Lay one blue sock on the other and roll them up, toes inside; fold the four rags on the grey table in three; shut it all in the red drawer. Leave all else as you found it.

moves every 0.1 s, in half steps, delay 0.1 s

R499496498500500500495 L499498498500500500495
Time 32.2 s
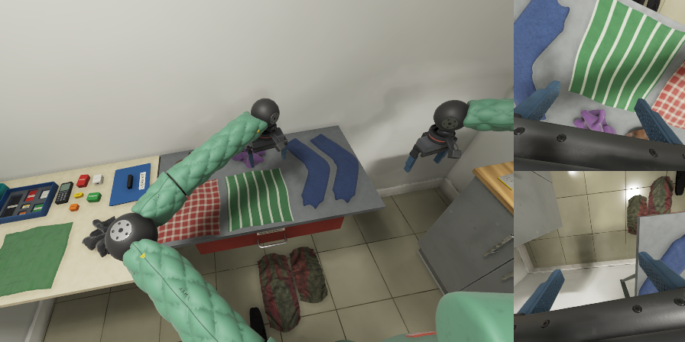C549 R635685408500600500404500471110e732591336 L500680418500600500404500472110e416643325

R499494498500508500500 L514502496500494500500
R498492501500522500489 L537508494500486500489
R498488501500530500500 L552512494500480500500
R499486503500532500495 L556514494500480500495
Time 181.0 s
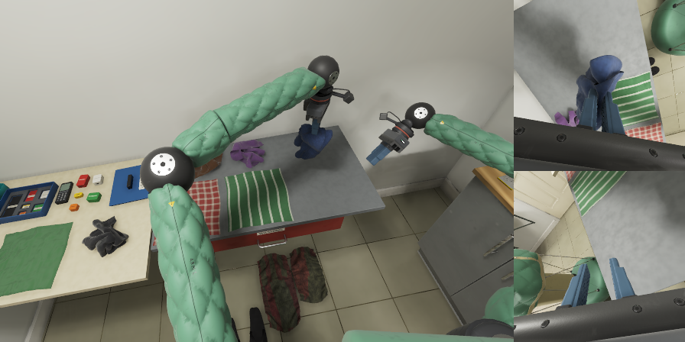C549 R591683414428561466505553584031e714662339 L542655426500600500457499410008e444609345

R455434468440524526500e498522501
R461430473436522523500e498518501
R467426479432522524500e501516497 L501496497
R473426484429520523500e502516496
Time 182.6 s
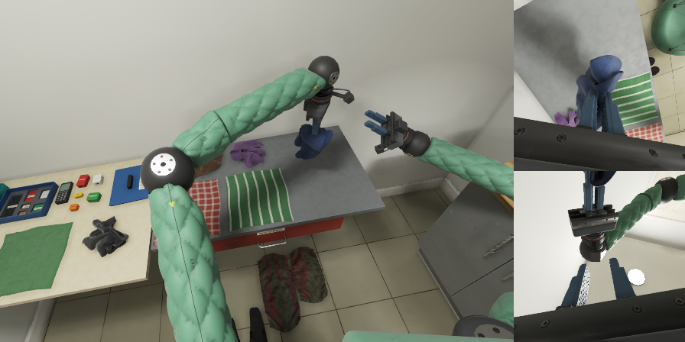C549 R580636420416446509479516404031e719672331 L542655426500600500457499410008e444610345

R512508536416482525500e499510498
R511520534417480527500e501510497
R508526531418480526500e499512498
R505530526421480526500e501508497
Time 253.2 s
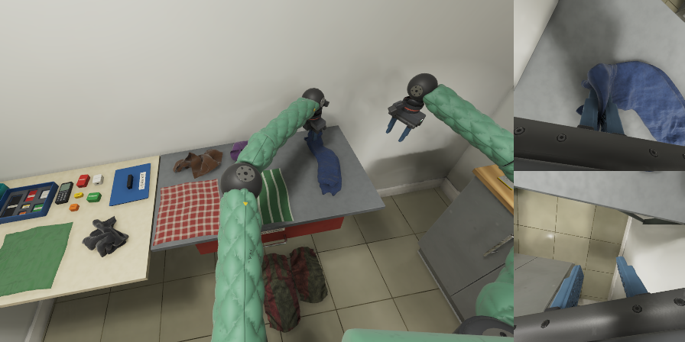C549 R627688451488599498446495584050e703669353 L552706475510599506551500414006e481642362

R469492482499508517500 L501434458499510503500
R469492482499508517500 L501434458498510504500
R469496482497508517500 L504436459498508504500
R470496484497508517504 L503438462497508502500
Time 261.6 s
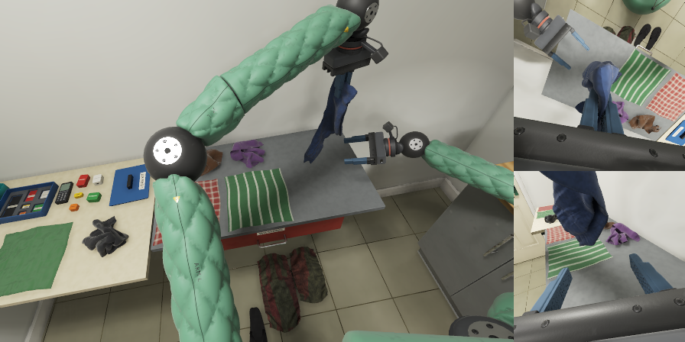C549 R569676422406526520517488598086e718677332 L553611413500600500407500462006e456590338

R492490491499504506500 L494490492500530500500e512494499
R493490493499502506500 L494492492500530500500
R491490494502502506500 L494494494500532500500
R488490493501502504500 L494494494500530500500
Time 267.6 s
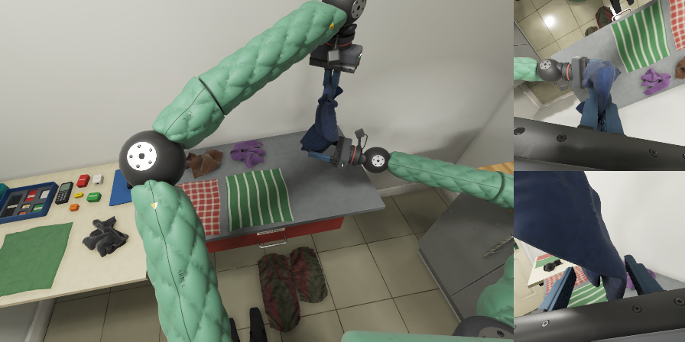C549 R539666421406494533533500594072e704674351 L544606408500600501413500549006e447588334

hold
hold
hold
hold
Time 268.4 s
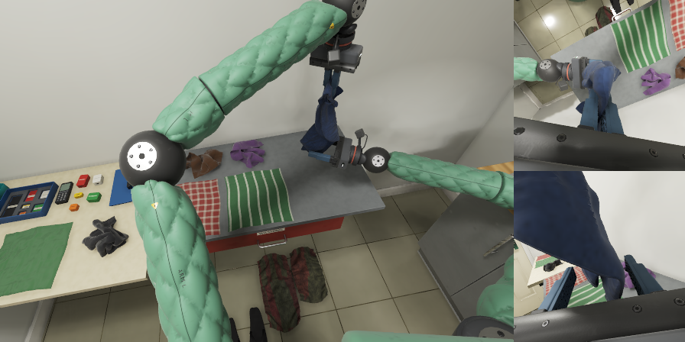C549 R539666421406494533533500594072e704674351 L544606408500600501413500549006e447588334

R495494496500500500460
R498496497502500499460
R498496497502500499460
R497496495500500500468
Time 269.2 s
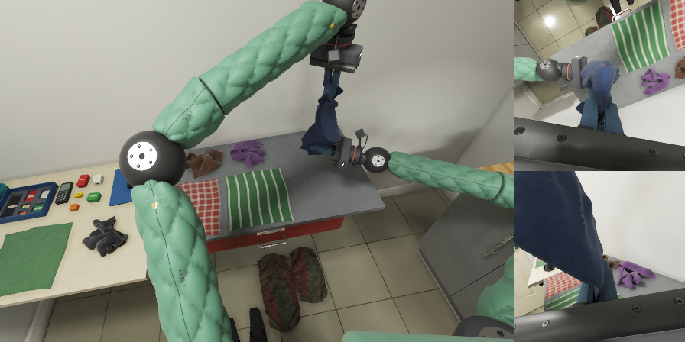C549 R539666421406494533533500594004e704674351 L544606408500600501413500549006e447588334

hold
hold
hold
hold
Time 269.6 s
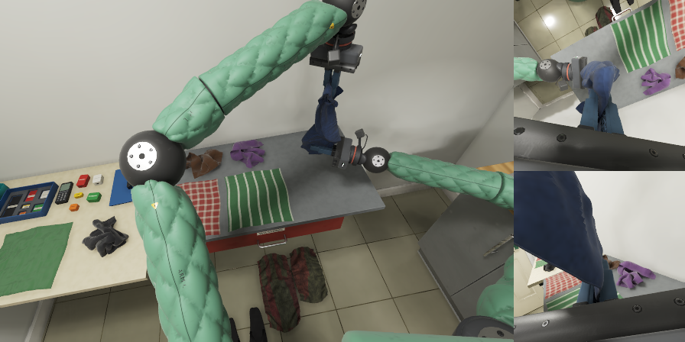C549 R539666421406494533533500594004e704674351 L544606408500600501413500549006e447588334

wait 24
L499498506500486500500
L498500516500472500500
L496500519500466500500
L496498519500466500500
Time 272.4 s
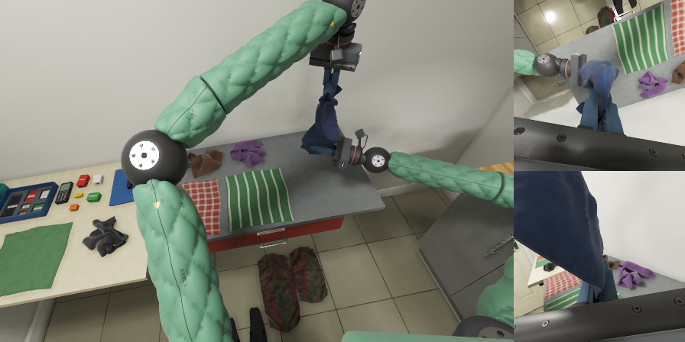C549 R539666421406494533533500594004e704674351 L544606410500600501408500540006e449588334

L496498519500464500500
L498500518500466500500e526500507
L498500518502466499500e526500507
L498500518502464499500e526504509
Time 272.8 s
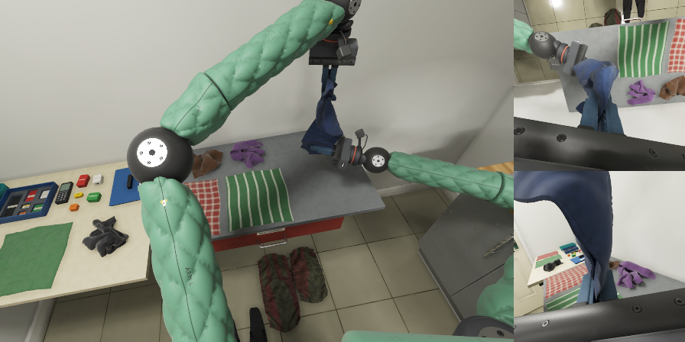C549 R539666421406494533533500594004e704674351 L544607415500600500401500514006e452586334

L496500519500464500500e528506513
R496494498 L494500521500466500500e528506513
L496500519500466500500e529506512
L498500518500464500500
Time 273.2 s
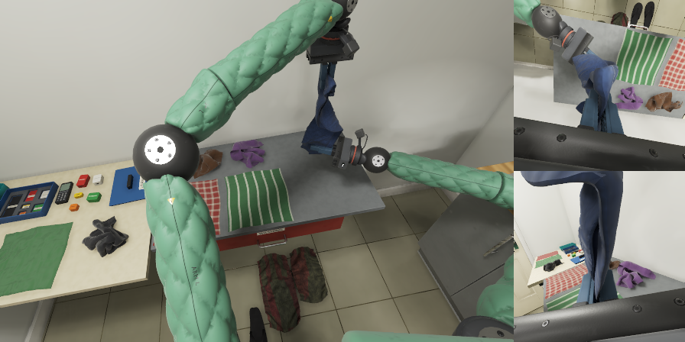C549 R539666422406494533533500594004e704674351 L543607420500600500401500487006e455585334

L499504524502464499500
L501508531503466498500
L501510533503468498500
L501512533503466498500
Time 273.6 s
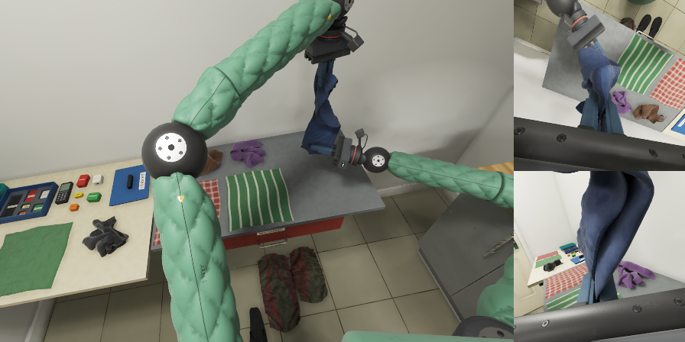C549 R539666422406494533533500594004e704674351 L543609426501600501408501461006e459585335

L501512533502466496500
L501510533502466496500
L501510533503466498500
L502512532503466498500e541516518
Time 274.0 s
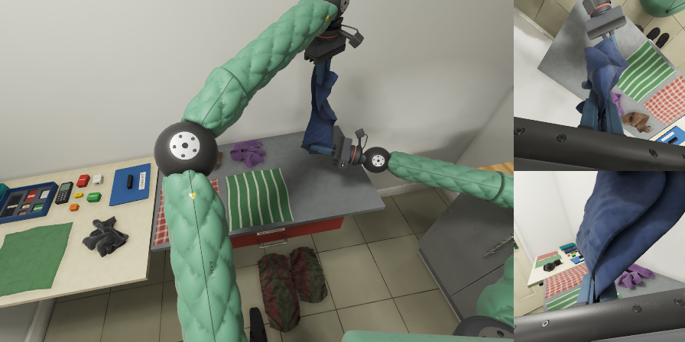C549 R539666422406494533533500594004e704674351 L544612434502600502421503439006e463587338

L501512533503466498500e544518519
L498510533503466498500e543520522
L501510533503466498500
L501512533503466498500
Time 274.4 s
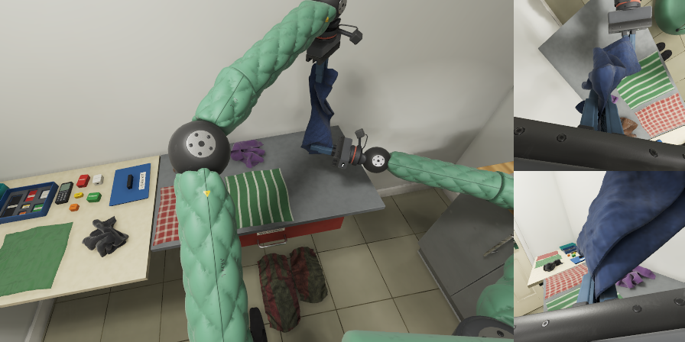C549 R539666422406494533533500594004e704674351 L544615443503600505440505421006e469589340

L501520531503468498500
L502528528506470498500
L502530528506470498500
L501530526506470498500
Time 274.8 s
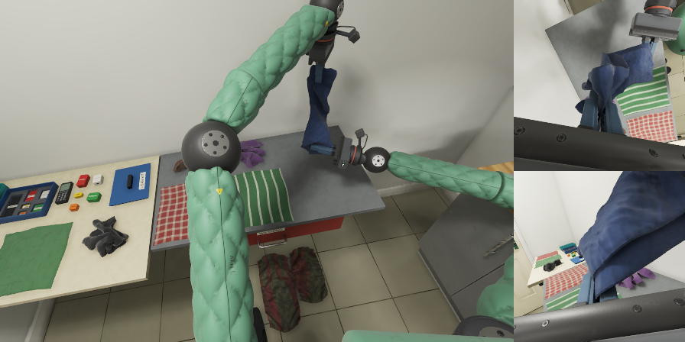C549 R539666422406494533533500594004e704674351 L545621450503600508461508408006e473591342

L503532527506470498500
L503532527506470498500
L502532528507470500500
L499530527507470500500
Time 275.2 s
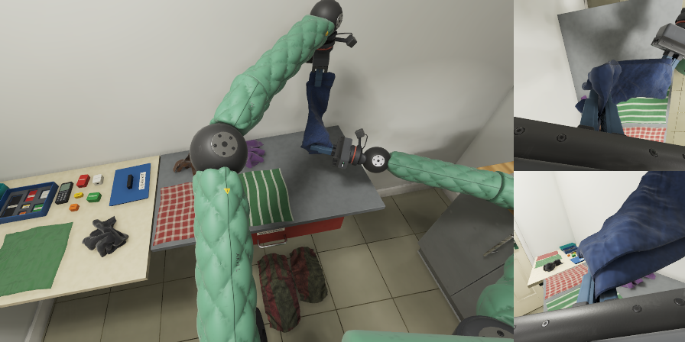C549 R539666422406494533533500594004e704674351 L546628457502599512483512402006e476595344

L501530526506470498500
L501530523506472498500
L500540522507472500500
L499544517506476501500
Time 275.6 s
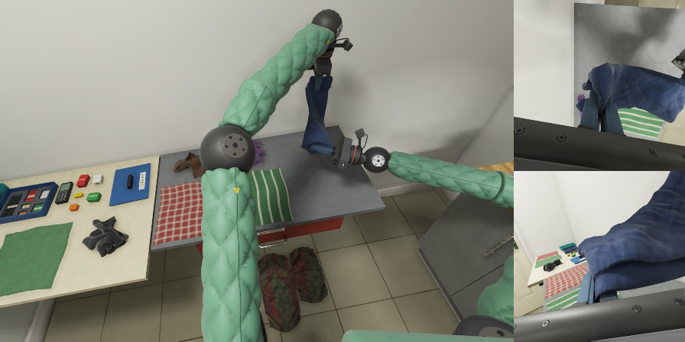C549 R539666422406494533533500594004e704674351 L546636464499599517505517402006e480598347

L502546513506478501500e536534522
L502546513506476501500e537534519
L502544513506476501500e537538519
L500544514506478501500e535542520
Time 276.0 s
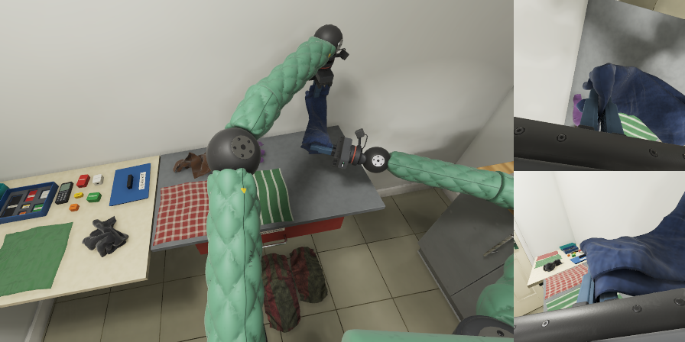C549 R539666422406494533533500594004e704674351 L547647468495598520523521405006e483601348

L500548514506478501500e536544522
L501544512504478499500e536542522
L499524506503486501500
L497504499
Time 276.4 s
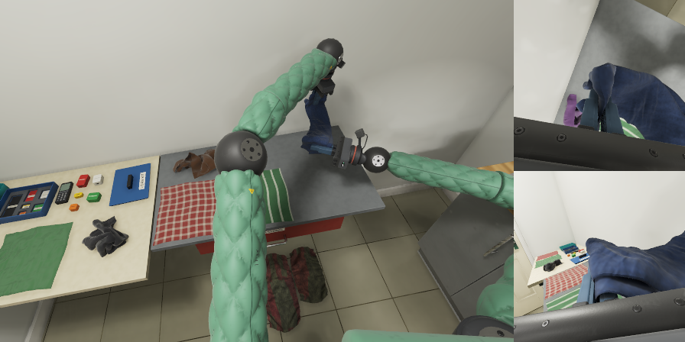C549 R539666422406494533533500594004e704674351 L548657472491597522538523411006e486606350

hold
hold
hold
hold
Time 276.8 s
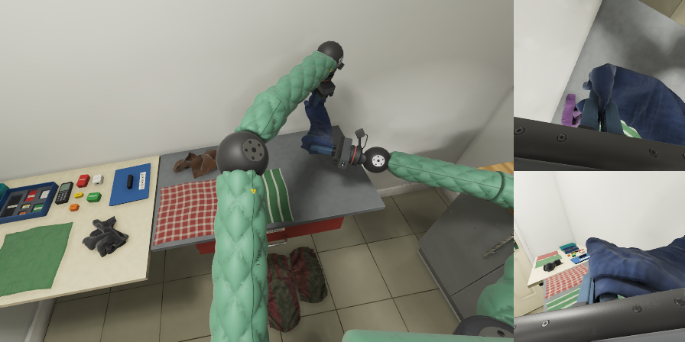C549 R539666422406494533533500594004e704674351 L547658472490597522540524412006e486606351

R495494496521502491500 L498498494
R494494494542504484500 L496496491499500498500
R493494493550502481500 L493494490
R493494493548502482500 L494496492
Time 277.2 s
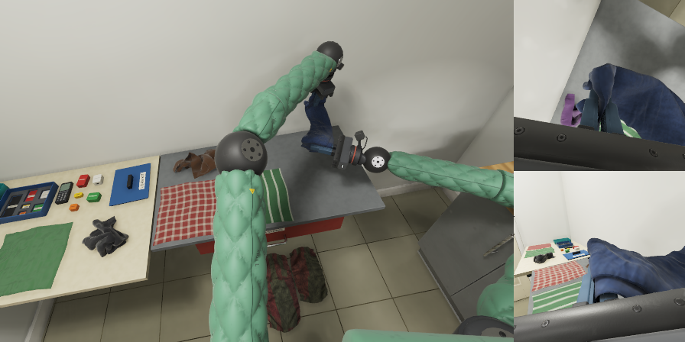C549 R539666422406495533534478592004e704672351 L547658471490597521540523411006e485606351

R494494494549502484500 L499498491499498498500
R493494493551502483500 L498496489
R493496493549504484500 L496496491497500499500
R492494491549504484500 L495496489
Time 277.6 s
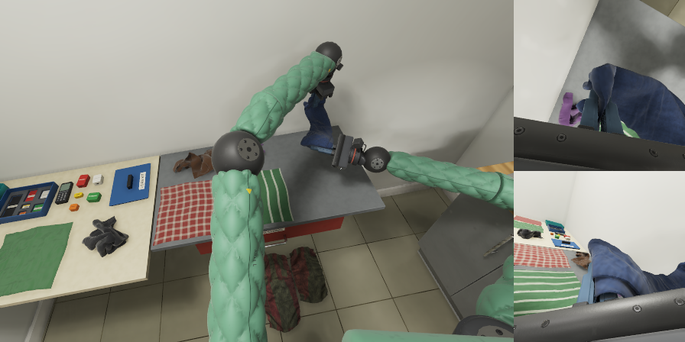C549 R539666422406494533530443576004e704676351 L547658470491598520541522411006e484605350

R492494491550504481500 L495498489499500498500
R490494492548502482500e487542506 L496496491
R490494492548502482500e489552505 L496496491499500498500
R493498493548504482500e486550504 L494496492
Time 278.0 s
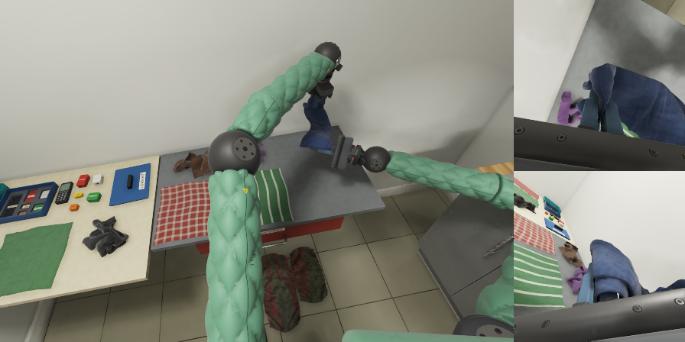C549 R538666421405495532521415548004e704677351 L546658469492598519540521411006e482604350

R493494493549504484500 L494498492497498499500
R493494493549504484500 L496496491
R493496493548504482500 L498498489499500498500
R493494493550504481500 L495494489499500498500
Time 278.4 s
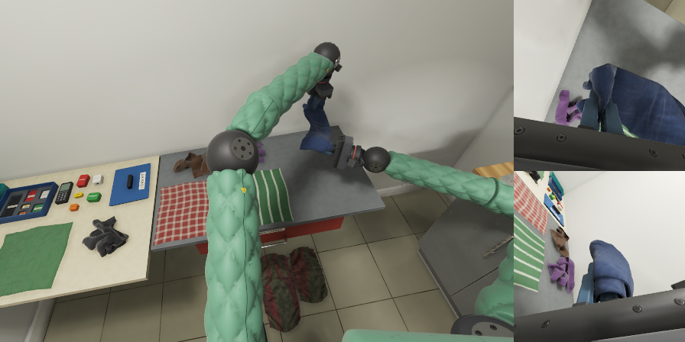C549 R539666422406494533510401513004e703684350 L546659467492598517541519411006e481604350

R492494491549504484500 L493496490
R493494493551504483500 L496498491
R493496493550502481500 L496498491497500499500
R494496492548502482500 L496496491
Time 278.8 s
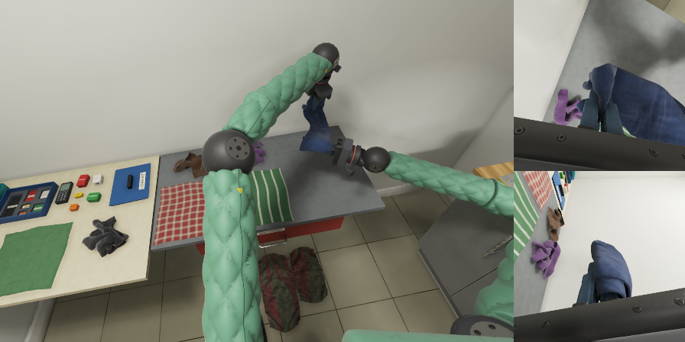C549 R538666422406495533497403475004e703686350 L545659466493598517541518410006e479603349

R496496493549504484500 L494496492
R493496493549504484500 L494496492499498498500
R493494493548504482500 L496496491
R494496494548504482500 L496496491499500498500
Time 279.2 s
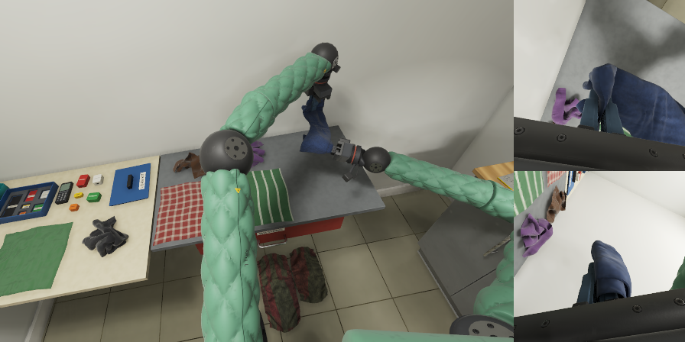C549 R538666421406494533485420442004e702688350 L544658465493599515541516410006e478603349

R494494494548504482500 L495496489
R493494493551504483500 L495498489497500499500
R493496493551502483500e491526504 L496496491
R497498495548502482500e489530502 L497496492
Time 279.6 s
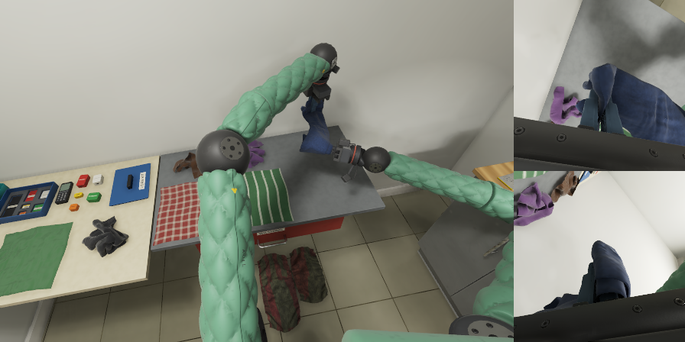C549 R538666421406494533474450417004e702690350 L544658463494599514541515410006e476602349

R497496495548504482500 L497496492499500498500
R496494493547504483500 L496496491
R494496494529502490500
hold
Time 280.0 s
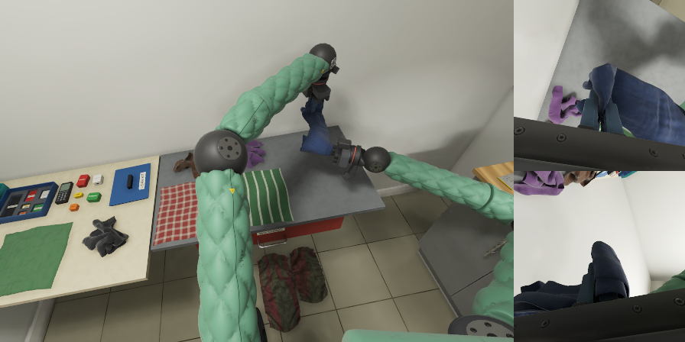C549 R538666421406495533468484406004e701692350 L543658462494599513541514410006e475602349

hold
hold
hold
hold
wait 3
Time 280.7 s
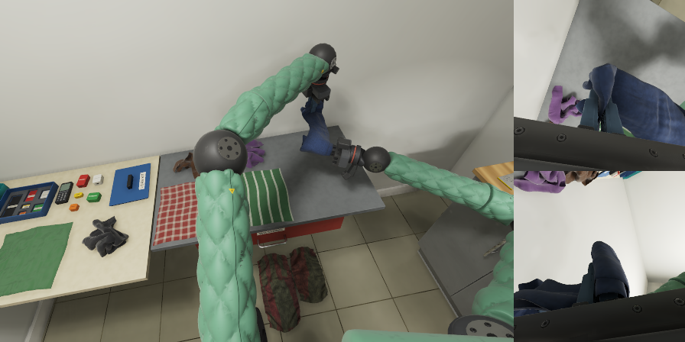C549 R538666422406495533468485406004e701693350 L543658462494599513541514410006e475602348

hold
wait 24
R496494493522502493500 L497498492
R496494493543504486500e495508503 L497498488499500498500
R494496494548504482500e493510504 L497496488
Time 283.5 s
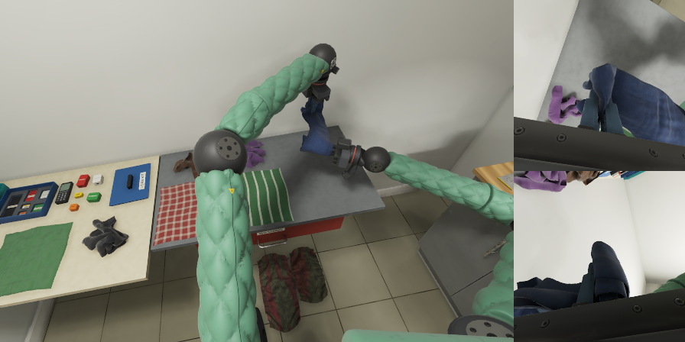C549 R539666422406494533468492406004e701693350 L543659462494599513541514410006e474602348

R494496494550504481500e493510504 L495496489497500499500
R496496493551504483500 L497496488497502499500
R496496493549502484500 L497498488
R494496494548502482500 L497496488499500498500
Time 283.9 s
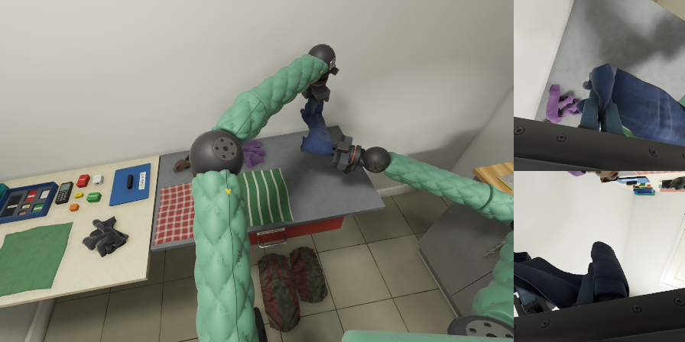C549 R539666421406494533467532411004e701693350 L543659460495599511540512409006e473602348

R494496494550504481500 L497496488497500499500
R497496495551504483500 L495498489497502499500
R497496495551504483500e497506502 L497498488
R494496494548504482500 L496496486499500498500
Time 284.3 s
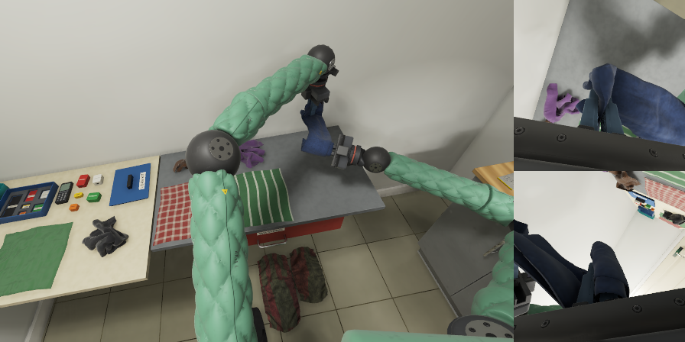C549 R539666421406494533472566430004e701694350 L542659458496599510539510409006e471601347

R494494494548504482500 L496496486497500499500
R496496493551504483500 L495498489497500499500
R497496495551504483500 L497498488499502498500
R497496495548502482500 L497496488499502498500
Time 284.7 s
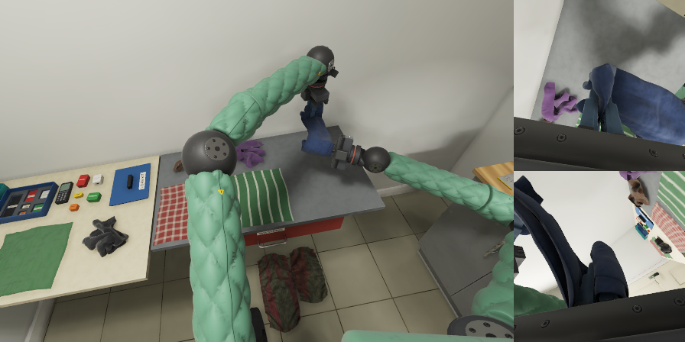C549 R538666421406494533481590461004e701694350 L542659455496600508539509408006e469601347

R494496494548502482500 L495496489497500499500
R494496494551504483500 L497498488497500499500
R497496495551504483500 L497498488497502499500
R496496493548504482500e495506503 L497496488
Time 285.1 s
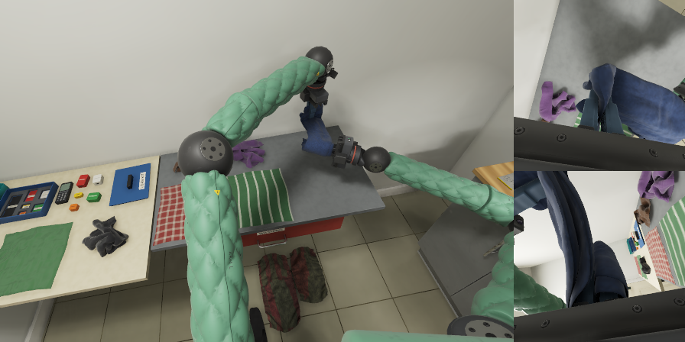C549 R538666422406494533493600498004e701695350 L541659454497600507538507408006e467600346

R494496494548504482500e493506504 L497496488499500498500
R494496494550504481500e493508504 L496496486498500497500
R496496493548502482500 L496496486
R497496495549502484500 L497498488497502499500
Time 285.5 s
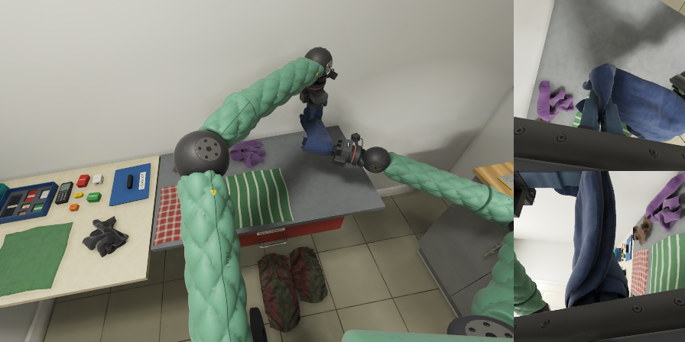C549 R538666422406495533507594534004e700695350 L541659451498600505537506407006e465600346

R497494495549504484500 L498496489497502499500
R495496496550504481500 L498496489
R494496494547504483500 L497496488499500498500
R496496493528502491500
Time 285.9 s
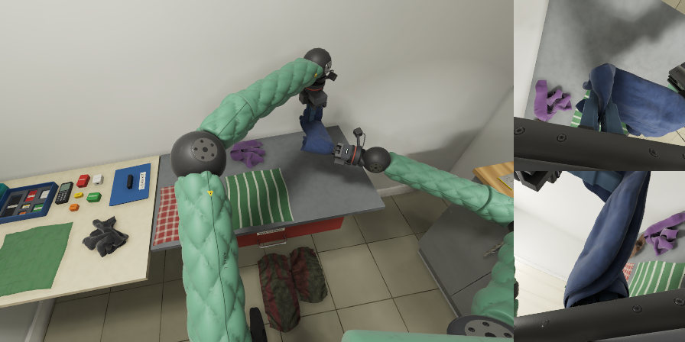C549 R539666422406495533519573566004e700695350 L540659449499600504536504407006e464600345

L497498495
R497494495502500499500
hold
R494496494
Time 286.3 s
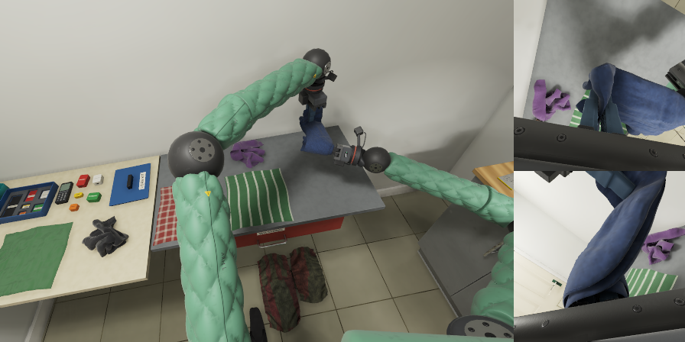C549 R539666421406495533522563574004e700696350 L540659449499600503536503407006e463600345

hold
hold
hold
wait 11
Re498494504
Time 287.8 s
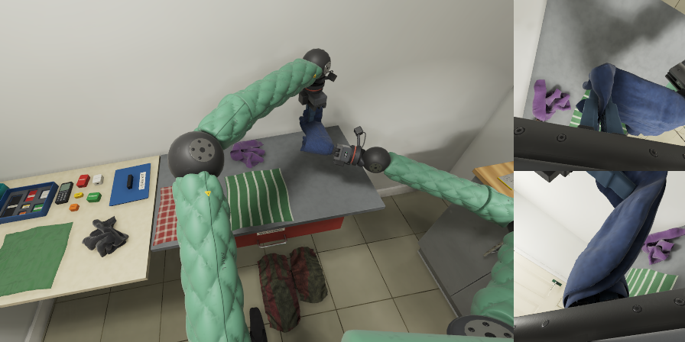C549 R538666421406495533522563574004e700696350 L540659449499600503536503407006e463600345

Re502476506
R493494493e503468508
Re504466507
Re502470506
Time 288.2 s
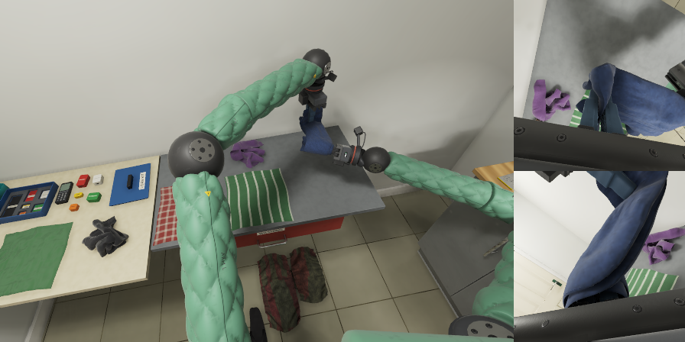C549 R538666421406494533522563574004e702690350 L540659449499600503536503407006e463600345

Re502474506
Re502474506
Re497482507
Re497486507
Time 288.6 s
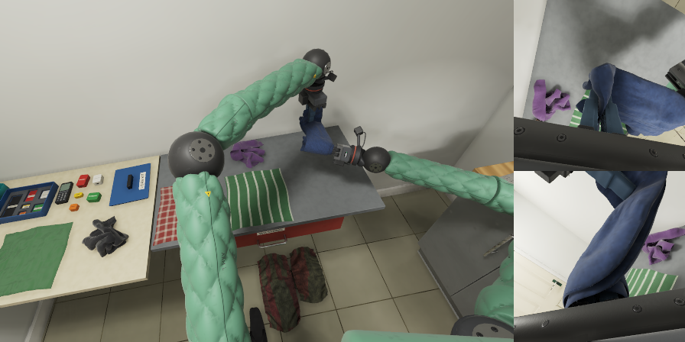C549 R539666422406494533522563574004e703681351 L540659449499600503536503407006e463600345

Re497490507
Re493504507
Re494510506
hold
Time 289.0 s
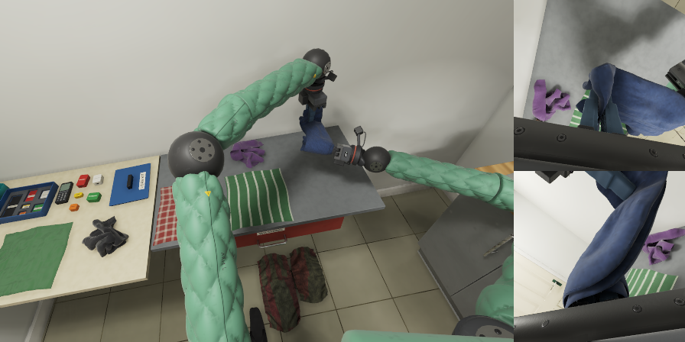C549 R539666422406495533522563574004e704677351 L540659449499600503536503407006e463600345

hold
hold
R492496491517500493500e487542506 L500496493500504500500
R492496491533502488500e489548505 L501496490498508501500
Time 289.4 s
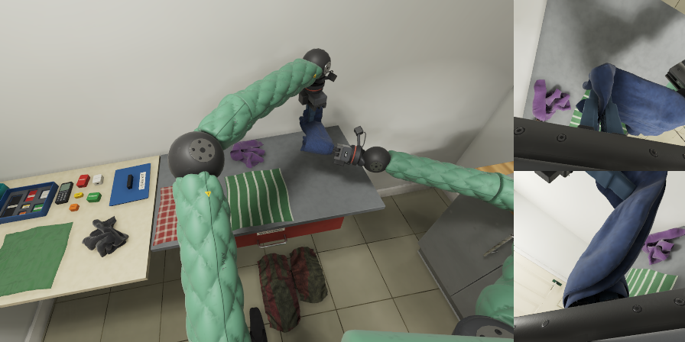C549 R539666422406495533523562575004e704677351 L540659449499600503535503407006e463600345

R493496493537504487500 L501498490497508499500
R493494493537502487500e487532506 L501498490497508499500
R492494491539502486500e487528506 L501496490497508499500
R491496489537504487500e494504506 L501496490499508498500
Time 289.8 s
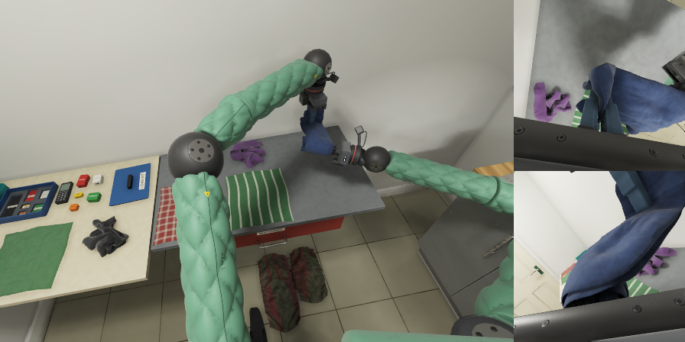C549 R538666421406495532528536589004e703682351 L541659447499600502529502404006e462600345

R489496491526504492500e496474512 L502498492500506500500
R487496492514502496500e498446511 L498496494500504500500e519516514
R493496493509500496500e501432509 L499496496e516518513
R497496492507500496500e499450503
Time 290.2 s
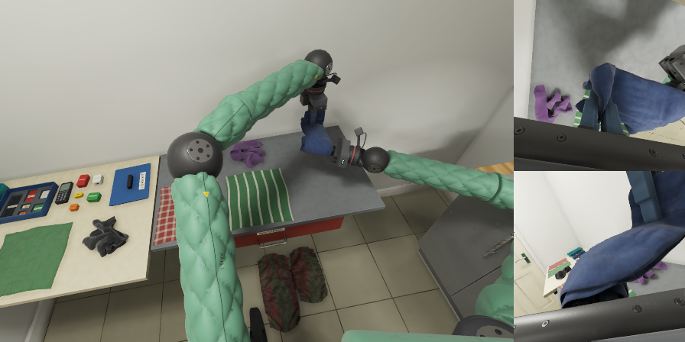C549 R538666421406494533531519593004e704677351 L541659446499600501525501403006e462600345

R496498491507500496500e498478501 L499498496500502500500
R494498492508500497500e493490504 L499496496
R493498493508500497500e492496506 L499498496497502499500
R493496493508500497500e494498506 L499496496
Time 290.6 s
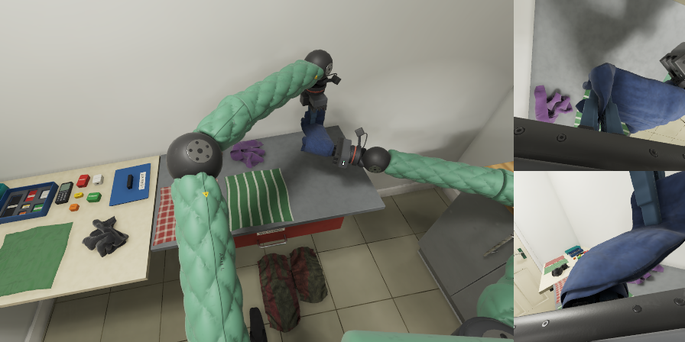C549 R539666421406495533532513594004e705670351 L541659446499600501524501403006e462600345

R494496494509500496500e496500505 L499496496500502500500
R494498494514502496500e496498508 L498496494500504500500
R497496495524502493500e495506503 L499496491500506500500
R499496498534504489500 L501498490499508498500
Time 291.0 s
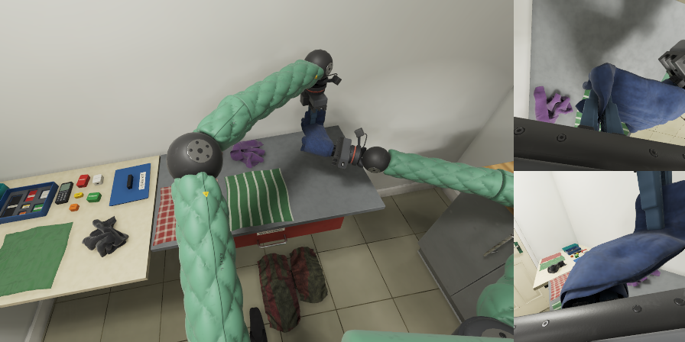C549 R538666421406495533533504594004e704671351 L541659445499600500522500402006e462600345

R498500497537504487500 L502498489497508499500
R498498497539502486500 L501500490497508499500
R497496495539502486500 L502496489498508501500
R497496495539502486500 L501496490498508501500
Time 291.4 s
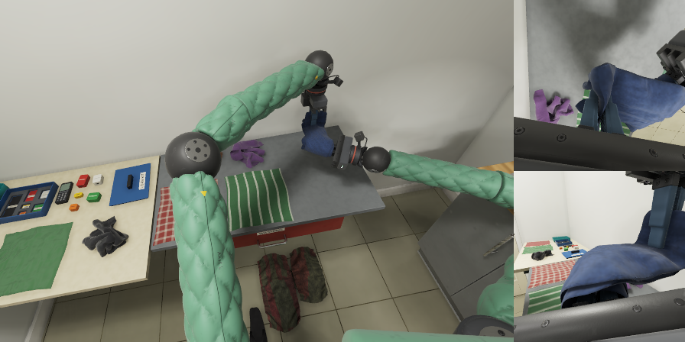C549 R539666422406495533534474590004e704674351 L542659444500600499516499401006e461600346

R497498495539502486500 L502496489499510498500
R497498495537502487500 L501498490499510498500
R497498495537502487500 L501498490497508499500
R498496497539502486500 L502496489497508499500
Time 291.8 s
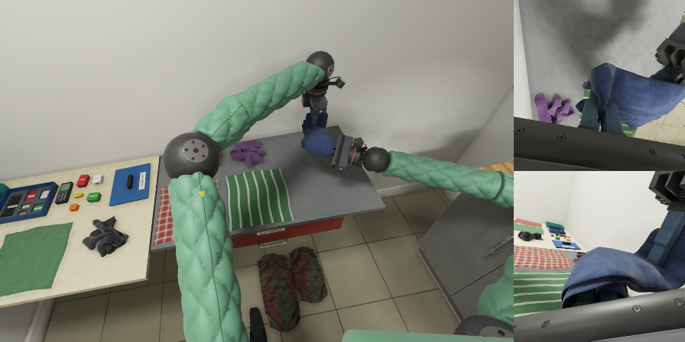C549 R538666421406495533531446578004e704674351 L543659442500600498509498400006e460600346

R498498497537502487500 L502496489498508501500
R498498497537502487500 L501496490500508500500
R499496496538502484500 L502498489499510498500
R498496497538502484500 L501498490497510499500
